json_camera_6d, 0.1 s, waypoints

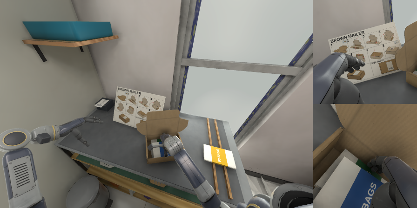R 48 282 679, 0 79 61, -12 -61 78, 96, tips 15 -17 119, 21 115 119, 5 111 122, -12 115 116, -28 112 96. L -309 141 518, 50 57 65, -24 81 -53, 96, tips 15 12 123, 21 -106 124, 4 -106 125, -12 -107 121, -28 -105 102. Base. Camera 1510, 0 -79 -62
{"right": {"position": [0.048, 0.282, 0.679], "rotation": [-0.992, 0.077, -0.096, -0.123, -0.608, 0.785], "gripper": 0.096, "thumb": [0.015, -0.017, 0.119], "index": [0.021, 0.115, 0.119], "middle": [0.005, 0.111, 0.122], "ring": [-0.012, 0.115, 0.116], "little": [-0.028, 0.112, 0.096]}, "left": {"position": [-0.309, 0.141, 0.518], "rotation": [0.829, -0.108, -0.549, -0.245, 0.813, -0.529], "gripper": 0.096, "thumb": [0.015, 0.012, 0.123], "index": [0.021, -0.106, 0.124], "middle": [0.004, -0.106, 0.125], "ring": [-0.012, -0.107, 0.121], "little": [-0.028, -0.105, 0.102]}, "base": [0.000, 0.000, 0.000]}

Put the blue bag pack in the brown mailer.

{"right": {"position": [0.048, 0.281, 0.678], "rotation": [-0.992, 0.076, -0.096, -0.122, -0.614, 0.780], "gripper": 0.096, "thumb": [0.015, -0.014, 0.120], "index": [0.021, 0.110, 0.120], "middle": [0.004, 0.113, 0.121], "ring": [-0.012, 0.115, 0.117], "little": [-0.028, 0.112, 0.097]}, "left": {"position": [-0.308, 0.141, 0.518], "rotation": [0.829, -0.108, -0.549, -0.245, 0.813, -0.529], "gripper": 0.096, "thumb": [0.015, 0.012, 0.123], "index": [0.021, -0.106, 0.124], "middle": [0.004, -0.106, 0.125], "ring": [-0.013, -0.107, 0.121], "little": [-0.028, -0.104, 0.102]}, "base": [0.000, 0.000, 0.000]}
